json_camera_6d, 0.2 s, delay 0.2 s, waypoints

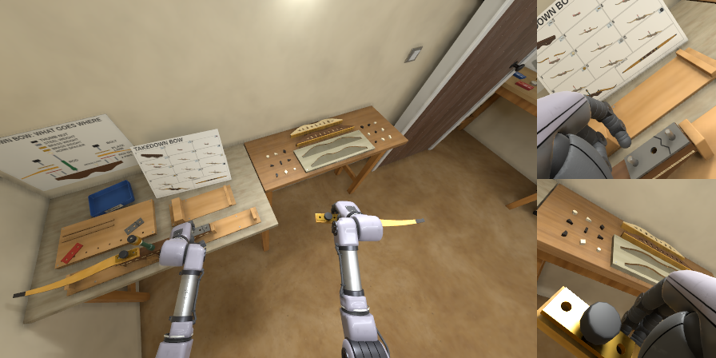R 278 162 798, 1 53 85, 0 -85 53, 33, tips 16 23 124, 23 71 125, 5 70 125, -12 43 56, -28 40 51. L -320 249 824, 1 54 84, 37 78 -50, 33, tips 15 -15 110, 24 -82 118, 5 -43 75, -11 -40 66, -27 -37 59. Base. Head 0 58. Camera 968, 0 -53 -85
{"right": {"position": [0.278, 0.162, 0.798], "rotation": [-1.000, 0.004, 0.006, 0.000, -0.848, 0.530], "gripper": 0.033, "thumb": [0.016, 0.023, 0.124], "index": [0.023, 0.071, 0.125], "middle": [0.005, 0.070, 0.125], "ring": [-0.012, 0.043, 0.056], "little": [-0.028, 0.040, 0.051]}, "left": {"position": [-0.320, 0.249, 0.824], "rotation": [0.929, -0.315, 0.194, 0.369, 0.784, -0.499], "gripper": 0.033, "thumb": [0.015, -0.015, 0.110], "index": [0.024, -0.082, 0.118], "middle": [0.005, -0.043, 0.075], "ring": [-0.011, -0.040, 0.066], "little": [-0.027, -0.037, 0.059]}, "base": [0.000, 0.000, 0.000], "head": [0.000, 1.011]}

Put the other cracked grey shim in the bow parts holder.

{"right": {"position": [0.278, 0.161, 0.798], "rotation": [-1.000, 0.004, 0.005, -0.001, -0.848, 0.531], "gripper": 0.017, "thumb": [0.017, 0.042, 0.119], "index": [0.022, 0.061, 0.123], "middle": [0.005, 0.061, 0.122], "ring": [-0.012, 0.043, 0.056], "little": [-0.028, 0.040, 0.051]}, "left": {"position": [-0.322, 0.211, 0.849], "rotation": [0.869, -0.419, 0.264, 0.495, 0.739, -0.457], "gripper": 0.029, "thumb": [0.015, -0.016, 0.108], "index": [0.024, -0.078, 0.111], "middle": [0.005, -0.043, 0.074], "ring": [-0.012, -0.040, 0.065], "little": [-0.027, -0.038, 0.059]}, "base": [0.000, 0.000, 0.000], "head": [0.000, 1.011]}
